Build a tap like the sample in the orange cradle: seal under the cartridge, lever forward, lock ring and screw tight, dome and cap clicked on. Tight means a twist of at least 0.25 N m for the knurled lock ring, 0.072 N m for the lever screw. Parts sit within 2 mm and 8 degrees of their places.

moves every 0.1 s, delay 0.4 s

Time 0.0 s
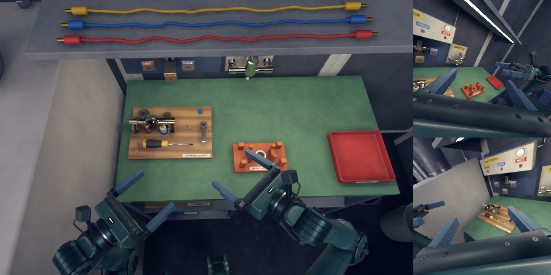C566 R515653298431528566571512569110e599697255 L471651284572506569568479430110e434723242

hold
B501499499
B502495496
B503491492
B505486488
B507482485
B509478481
B510474478
B511471475
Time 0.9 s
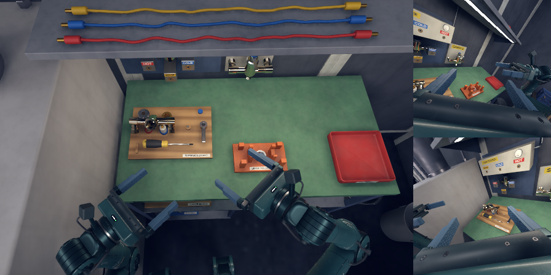C566 R518653299432529567572512568110e601697255 L474651285573506568568479429110e437723244

B512468473
B513466471
B513464470
B513463469
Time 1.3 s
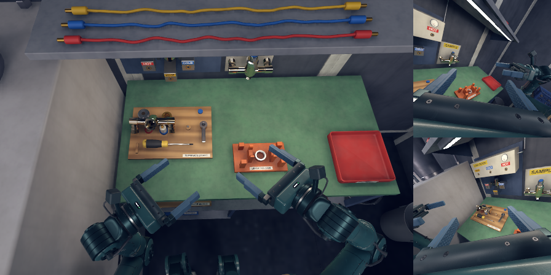C566 R532653303436529571576512564110e613697254 L488651291577506564564479426110e448723252

B514463467
B514462467
B514463469
B514463469
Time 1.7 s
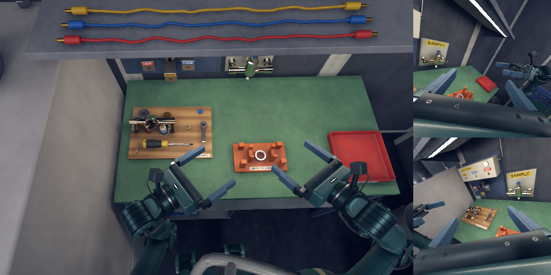C566 R556653307442528576581512557110e632697251 L510651299582506557557479421110e467723264

B513466470
B512468472
B511470474
B510474478
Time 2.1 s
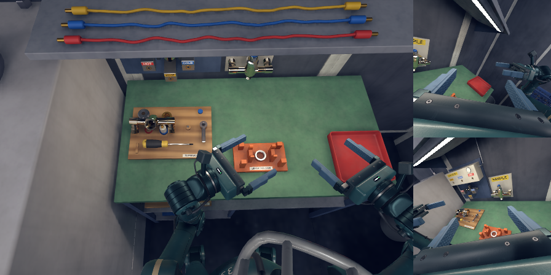C566 R582653308450528582586512549110e652697245 L536651305587506549549479415110e490723274

B509477480
B508481483
B506485487
B504489491
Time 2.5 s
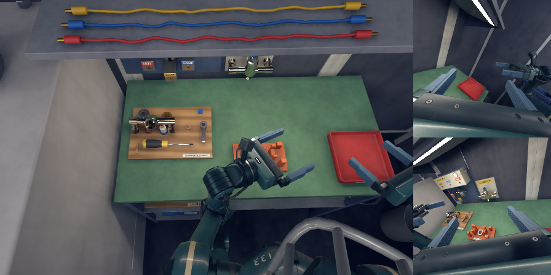C566 R605653308457528586590512541110e669697239 L559651309591506541541479411110e510723282

B502494495
hold
hold
hold
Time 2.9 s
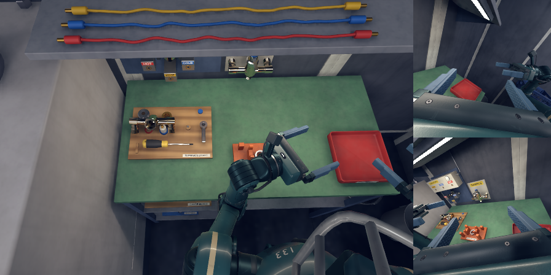C566 R619654306462528588592512536110e680697234 L573651310593506536537479409110e523723286

hold
hold
L499501502
L497503507499499500500
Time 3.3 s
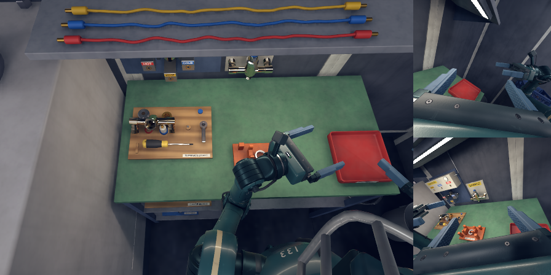C566 R621653306462528588593512536110e681697233 L575651310593506535536479409110e525723286

L494507514498498501500e489503502
L490511523497496502500e481504503
L485515531497495502500e474506503
L479518538496493502500e468507502
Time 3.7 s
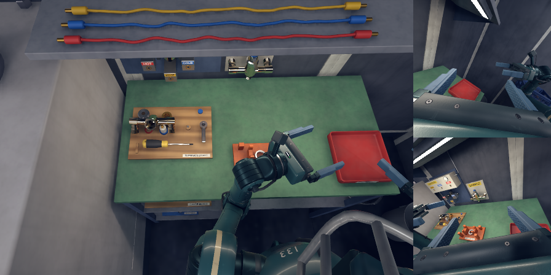C566 R621653306462528588593512536110e681697233 L575651310593506535536479409110e525723286

L471521544495492502500e463507502
L461523549495490502500e457506500
L452525552495488501500e452504498
L441528554494486501500e447503494
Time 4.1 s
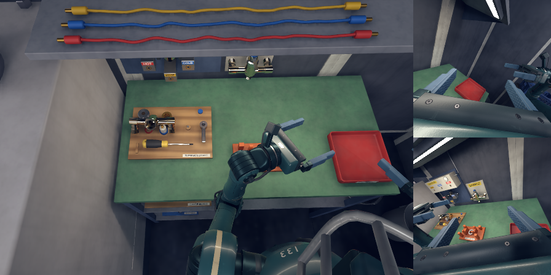C566 R621653306462528588593512536110e681697233 L571656320591510540541476412110e517725287

L431535550492484503500e445502488
L422546544489481506500e443501479
L416555535488479508500e442499471
L411558524487478511500e442496466
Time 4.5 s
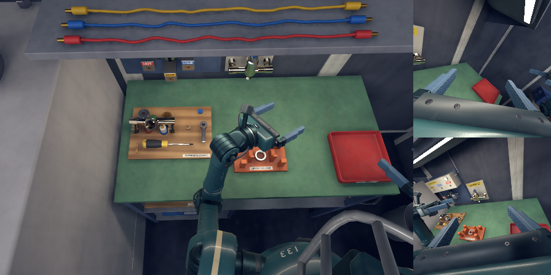C566 R621653306462528588593512536110e681697233 L556666341584516552554471421110e499727288

L408555515487479513500e445490465
L410546507488481513500e449483467
L415537500490482513500e454479469
L419531495490483514500e458475471
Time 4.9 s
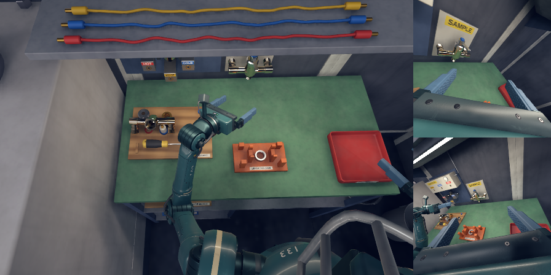C566 R621653306462528588593512536110e681697233 L523685361566531568575466443110e474728280

L428525491491486515500e465474474
L441520489492489514500e472476478
L455516488493491512500e479479483
L466512489494493510500e484482487
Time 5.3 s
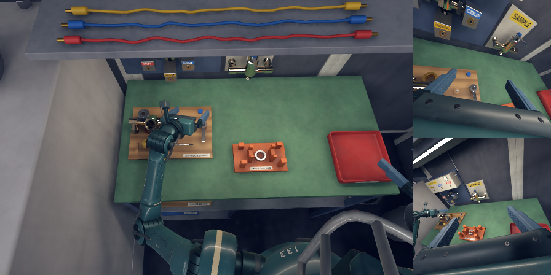C566 R621653306462528588593512536110e681697233 L485705366536554576593475474110e451721265

L475509491495495507500e489486491
L483506494497497505500e493491495
L491503497498499503500e496495497
L497501499
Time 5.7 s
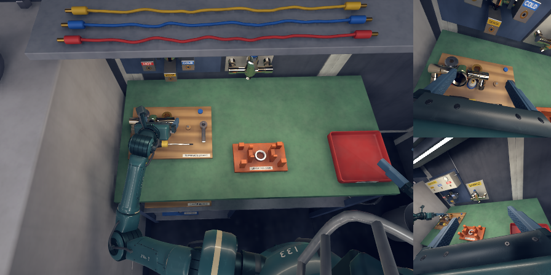C566 R621653306462528588593512536110e681697233 L458715362510567573599493493110e438711256

hold
hold
L500500500
L499501500500499500462
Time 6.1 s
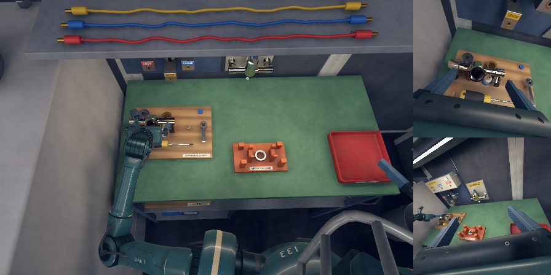C566 R621653306462528588593512536110e681697233 L450718360501571570600500498110e435707253

L496508501
L493517503499498499500
L493523510
L496523517
L499518516
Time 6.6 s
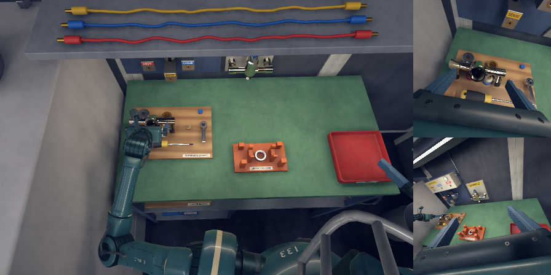C566 R621653306462528588593512536110e681697233 L449718359501571570600501498105e435707253

L500513512
L500510510
L500508508
L500509505
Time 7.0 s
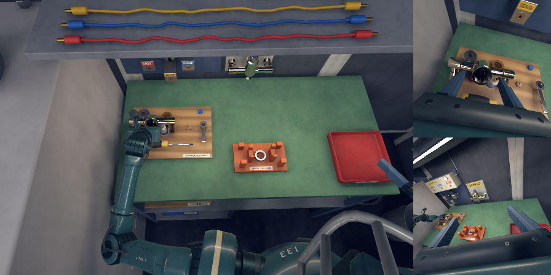C566 R621653306462528588593512536110e681697233 L447727364500572569600500500072e436708254

L499509502499500501460
L499509501499500501460
L499508501499499501460
L498509500498499501460
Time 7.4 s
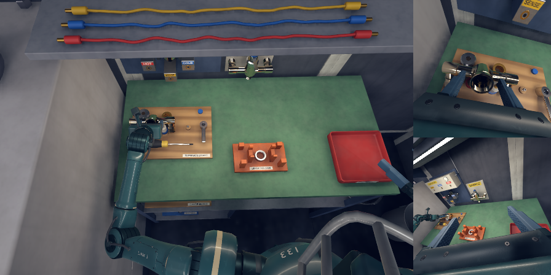C566 R621653306462528588593512536110e681697233 L447730368501571570600499500072e438709258

L497509499498500502460
L498509499498500502460
L498510499498500501490
L498510499497500501490
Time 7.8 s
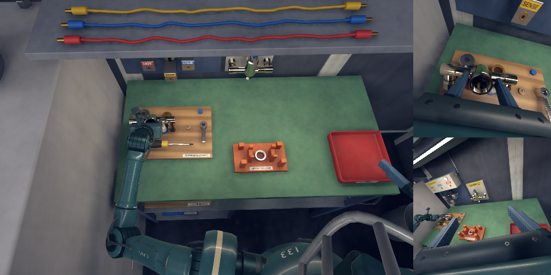C566 R622653306462528588593512536110e681697233 L448730369501570571600498500054e438710258

L498508499497500501490
L498497499
L498482499
L499463500
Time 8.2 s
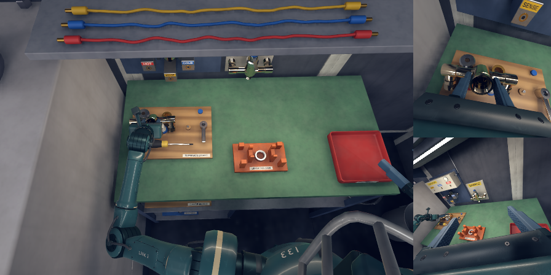C566 R622653306462528588593512536110e681697233 L448730369501570571600499500048e438710258

L502449501502499500500
L507451499
L512463498
L514476497
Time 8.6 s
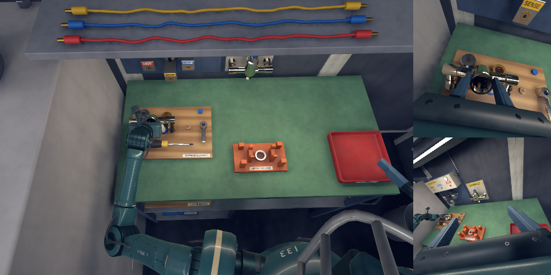C566 R621654306462529588593512536110e681697233 L447728369501573569600500500046e437708259

L514488496
L508495497
L502497499
hold
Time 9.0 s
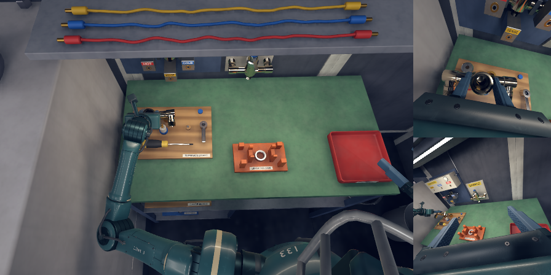C566 R621653306462529588593512536110e681697233 L450710368500572569600500501047e434700263

hold
hold
hold
hold
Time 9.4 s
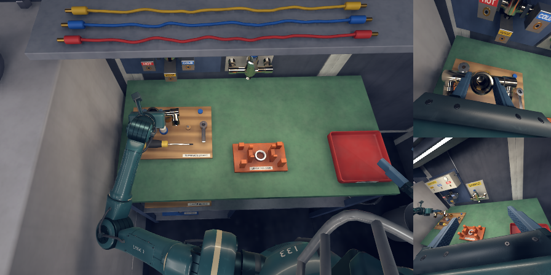C566 R621653306462529588593512536110e681697233 L453708367500572569600500500047e434700264

L501496499
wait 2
L500498499
hold
L508498497500506500500
L523498494497517500500
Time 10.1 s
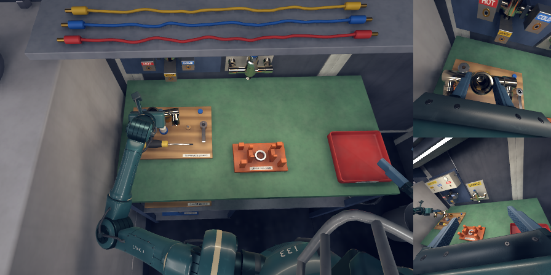C566 R621653306462529588593512536110e681697233 L453707367500572569600500500047e434700264

L535498491494526501500e500494508
L543498489493532502500e502494513
L547499487493535503500e504493518
L546499486493536504500e507495522
L545498486493536505500
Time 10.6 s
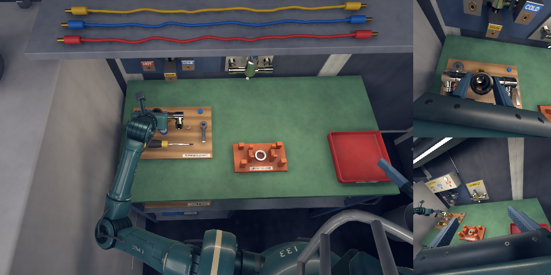C566 R621653306462529588593512536110e681697233 L459708366511575566599500484046e433699264

L544498486494536506500
L543498485495535506500
L543499485496536507500
L543499486497536508500e522494532
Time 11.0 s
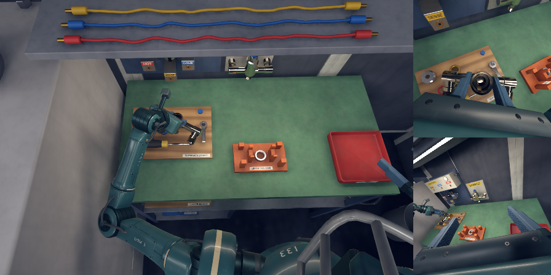C566 R621653306462528588593512536110e681697233 L479708360536583543576500435047e435696271

L542498487498536508500e518485530
L541497487499536508500e515476528
L539497487501535508500e515473526
L539497488502535508500e519473526
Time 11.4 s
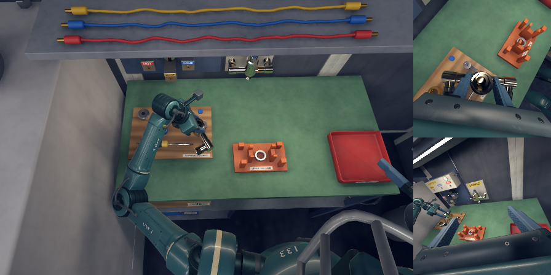C566 R621653306462529588593512535110e681697233 L497708353542590514531501405047e443696285

L539497489503536508500e523474526
L539496489504536508500e527476525
L538497490505535507500e528478522
L540497491506536506500e531477521
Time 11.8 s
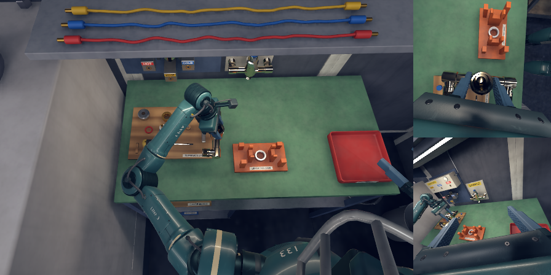C566 R621653306462529588593512535110e681697233 L515709347531595493477500403047e451687297

L540497492507535506500e533479519
L540496492508535505500e533481516
L539496492509535504500e532483513
L536496493508533502500
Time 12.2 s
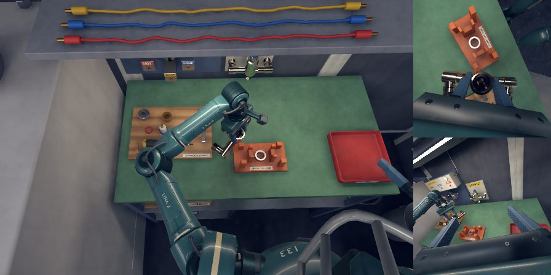C566 R621654306462529588593512536110e681697233 L532709342513598487429500429047e463677307

L531497494507527501500
L521498496505518501500
hold
L501497500501501500500
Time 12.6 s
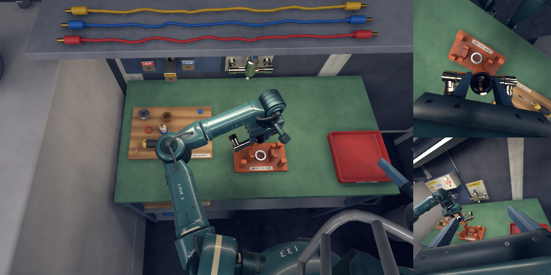C566 R621654306462529588593512536110e681697233 L547709339502600493405500469046e477669314

hold
hold
L499497498498505500500
L497497496495510500500
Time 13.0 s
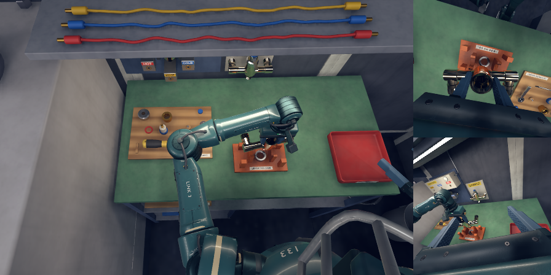C566 R621654306462529588593512536110e681697233 L556709337500600500400500497046e485668316

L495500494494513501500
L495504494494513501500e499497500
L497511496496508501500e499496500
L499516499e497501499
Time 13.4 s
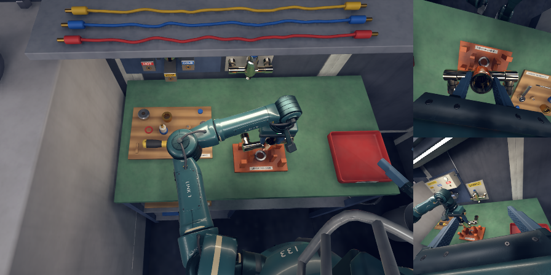C566 R621654306462528588593512536110e681697233 L556709337500600498400500503046e485668316

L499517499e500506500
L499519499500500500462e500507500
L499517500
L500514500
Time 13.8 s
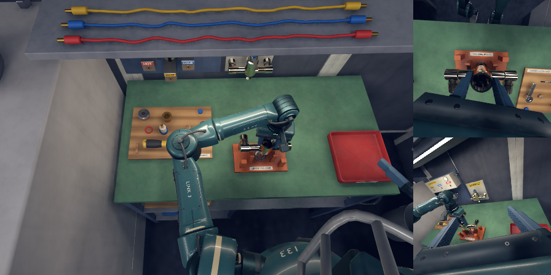C566 R621653306462528588593512536110e681697233 L554712335498600491402499517039e485668316

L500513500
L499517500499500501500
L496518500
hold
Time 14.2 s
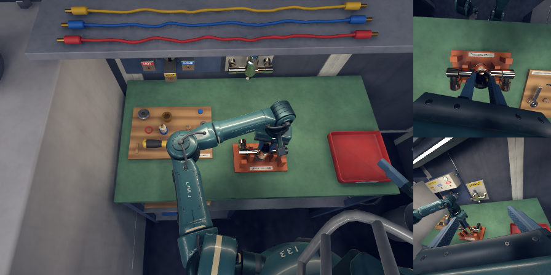C566 R621653306462528588593512536110e681697233 L554719335498600491402499517027e484670316

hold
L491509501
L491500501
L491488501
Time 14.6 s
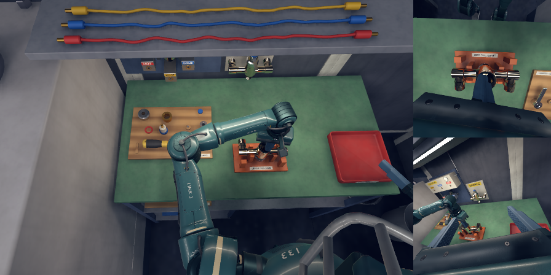C566 R622653305462528588593512536110e681697233 L556719334501600492402502518000e484671316

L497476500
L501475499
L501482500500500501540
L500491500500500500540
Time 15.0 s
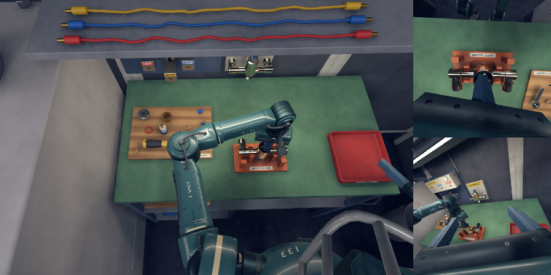C566 R621654306462528588593512536110e681697233 L554719335498599490402500518000e484671316

L499497500500500500540
L500500500500500500540
L500500500500500500540
L500500500500500500535
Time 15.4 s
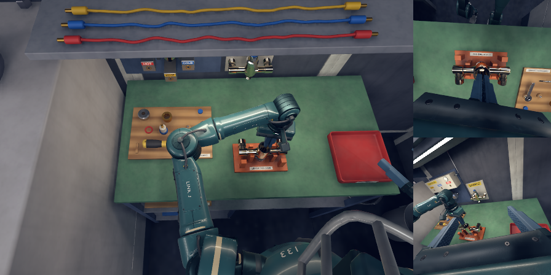C566 R621653306462528588593512536110e681697233 L554710335497599490402499517008e485666316

hold
hold
hold
hold
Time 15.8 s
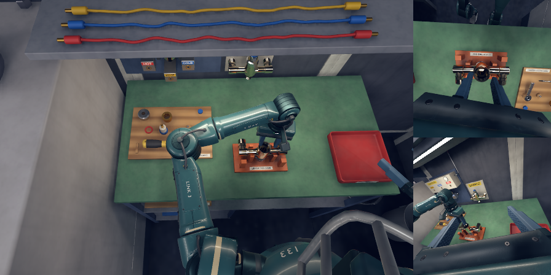C566 R621653306462528588593512536110e681697233 L554709335497599490402499518044e485666316

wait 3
L500501500
hold
L500501500
hold
hold
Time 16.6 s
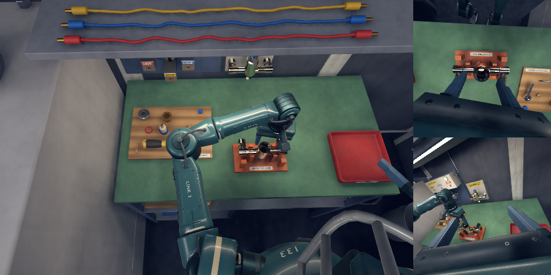C566 R621653306462528588593512536110e681697233 L554709335497599490402499518066e485666316

L486500504500494500500
L470501508500486500482
L455502511501478500500
L445504514501472500500
L441507515501468500500
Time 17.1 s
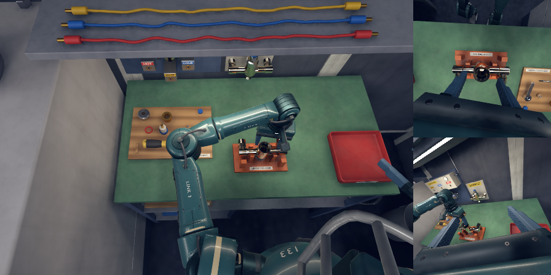C566 R621653306462528588593512536110e681697233 L554710335497599490402499518066e485666316

L440510515501465501500
L439511515502464501500
L441512515502464501500
L441512515501464502500
